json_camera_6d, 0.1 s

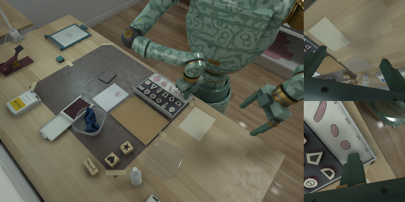R 161 -22 942, -2 61 79, 88 -36 30, 0. L 333 60 686, -43 56 71, 5 80 -60, 100. Base. Camera 753, 2 -60 -80
{"right": {"position": [0.161, -0.022, 0.942], "rotation": [-0.472, -0.705, 0.530, 0.882, -0.362, 0.303], "gripper": 0.000}, "left": {"position": [0.333, 0.060, 0.686], "rotation": [0.901, 0.228, 0.368, 0.045, 0.796, -0.603], "gripper": 0.100}, "base": [0.000, 0.000, 0.000]}

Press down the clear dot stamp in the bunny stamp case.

{"right": {"position": [0.161, -0.020, 0.944], "rotation": [-0.470, -0.704, 0.532, 0.883, -0.361, 0.302], "gripper": 0.000}, "left": {"position": [0.333, 0.060, 0.686], "rotation": [0.901, 0.228, 0.368, 0.045, 0.796, -0.603], "gripper": 0.100}, "base": [0.000, 0.000, 0.000]}
